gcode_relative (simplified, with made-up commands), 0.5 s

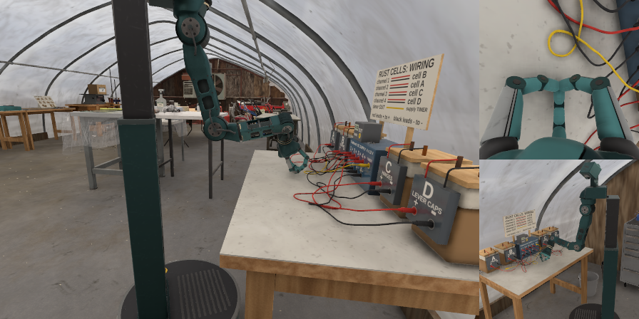R 518 -66 24, 51 -14 -85, 7 -98 20, 0, tips 0 -8 137, 6 4 138, -7 4 136. Base. Camera -56 -926 327, 31 92 -25, 95 -32 2

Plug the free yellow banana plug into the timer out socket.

G91 G1 X60.4 Y-17.2 Z-12.3 A-4.3 B2.6 C-1.8 S0.4
M100 (index) 1.4 0.2 0.0
